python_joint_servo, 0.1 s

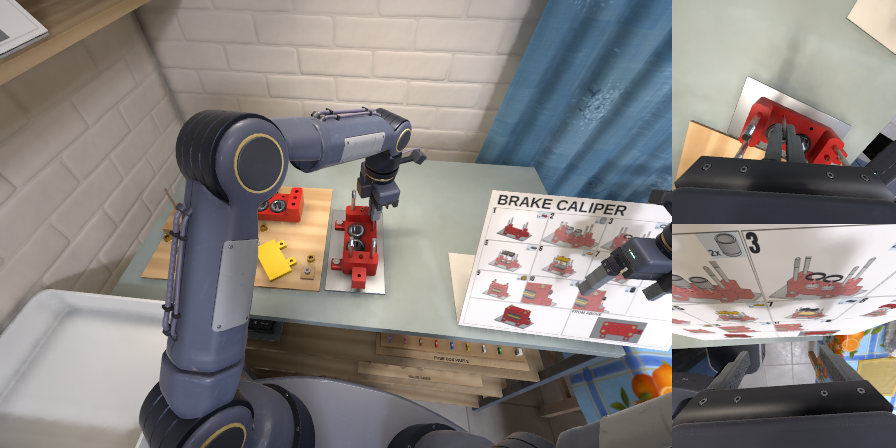R joints -32 14 -65 95 -5 68 -37, 381 -420 991, 0 0 -100, 12 -99 0, 100. L joints -27 47 -3 73 -17 70 -30, 529 20 930, 0 0 -100, -88 -47 0, 5. Torso joints 453. Base. Head 12 50. Camera 46 14 1462, 62 13 -77, 20 -98 0
right.servo_j([-0.563, 0.239, -1.139, 1.656, -0.089, 1.195, -0.640])
right.gripper.move(0.100)
left.servo_j([-0.474, 0.813, -0.056, 1.274, -0.296, 1.218, -0.522])
left.gripper.move(0.005)
torso.move(0.453)
base.move(0.000, 0.000, 0.000)
head.move(0.203, 0.878)

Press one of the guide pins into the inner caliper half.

right.servo_j([-0.568, 0.235, -1.141, 1.654, -0.093, 1.199, -0.637])
left.servo_j([-0.475, 0.809, -0.056, 1.278, -0.296, 1.218, -0.521])
left.gripper.move(0.020)
